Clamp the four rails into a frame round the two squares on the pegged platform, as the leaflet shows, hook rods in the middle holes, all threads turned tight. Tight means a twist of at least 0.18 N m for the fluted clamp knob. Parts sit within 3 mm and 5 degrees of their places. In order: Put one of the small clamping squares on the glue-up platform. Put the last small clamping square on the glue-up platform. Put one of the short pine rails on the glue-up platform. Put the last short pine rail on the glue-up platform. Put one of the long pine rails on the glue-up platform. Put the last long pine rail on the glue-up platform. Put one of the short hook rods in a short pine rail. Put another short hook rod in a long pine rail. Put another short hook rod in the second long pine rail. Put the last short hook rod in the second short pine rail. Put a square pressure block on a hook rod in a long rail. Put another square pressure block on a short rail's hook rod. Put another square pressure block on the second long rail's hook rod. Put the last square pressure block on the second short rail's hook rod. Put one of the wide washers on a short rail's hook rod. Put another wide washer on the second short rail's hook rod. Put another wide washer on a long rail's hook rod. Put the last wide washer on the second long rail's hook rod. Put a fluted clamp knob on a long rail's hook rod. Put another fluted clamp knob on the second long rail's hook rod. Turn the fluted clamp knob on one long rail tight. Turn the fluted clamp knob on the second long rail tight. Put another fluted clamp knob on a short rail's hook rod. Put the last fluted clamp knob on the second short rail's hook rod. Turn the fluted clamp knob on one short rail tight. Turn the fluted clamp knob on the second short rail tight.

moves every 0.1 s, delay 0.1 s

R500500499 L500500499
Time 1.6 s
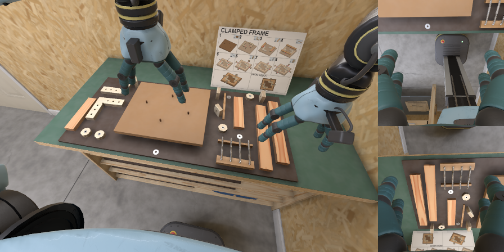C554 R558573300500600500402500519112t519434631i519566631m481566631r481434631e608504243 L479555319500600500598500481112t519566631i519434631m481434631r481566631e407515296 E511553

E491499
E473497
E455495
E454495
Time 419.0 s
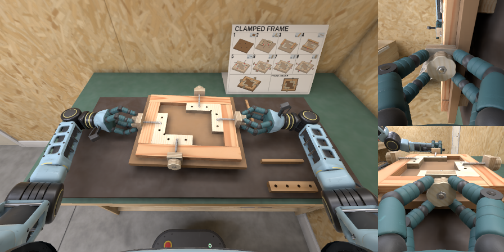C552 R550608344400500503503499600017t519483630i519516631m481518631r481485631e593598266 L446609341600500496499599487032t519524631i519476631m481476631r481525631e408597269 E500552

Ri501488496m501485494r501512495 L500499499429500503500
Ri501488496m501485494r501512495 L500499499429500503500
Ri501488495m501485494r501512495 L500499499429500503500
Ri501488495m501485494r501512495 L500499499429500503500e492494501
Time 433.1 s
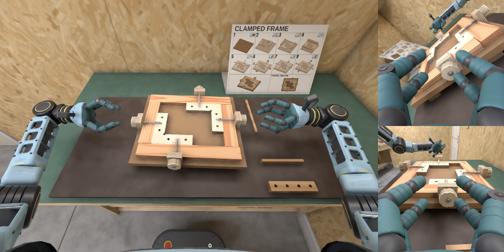C552 R564595339400501504504499600039t519473631i519528631m481527631r481473631e600594263 L433595337600501496496568427038t519527631i519473631m481473631r481527631e399593266 E500552

R506486494 L494485495
L498494498500500499500
L500498499
R500499499
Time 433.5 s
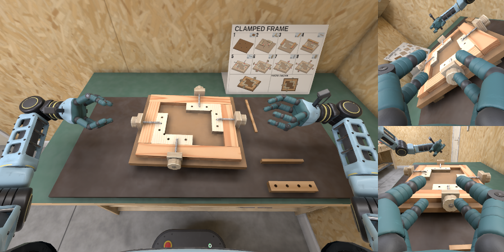C552 R566590337400501504504499600039t519473631i519528631m481527631r481473631e603593260 L430590336600501496497568427038t519527631i519473631m481473631r481527631e396592264 E500552

hold
hold
hold
hold
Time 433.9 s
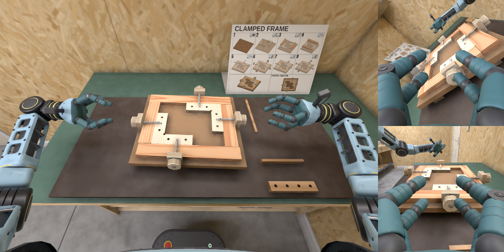C552 R566590337400500504504499600039t519473631i519528631m481527631r481473631e603593261 L430590335600500496497568427038t519527631i519473631m481473631r481527631e396592264 E500552

hold
hold
hold
hold
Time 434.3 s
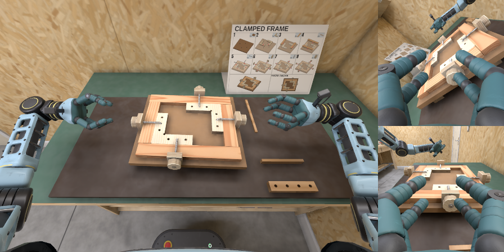C552 R566590337400500504504499600039t519473631i519528631m481527631r481473631e603593261 L430590335600500496497568427038t519527631i519473631m481473631r481527631e396592264 E500552

done
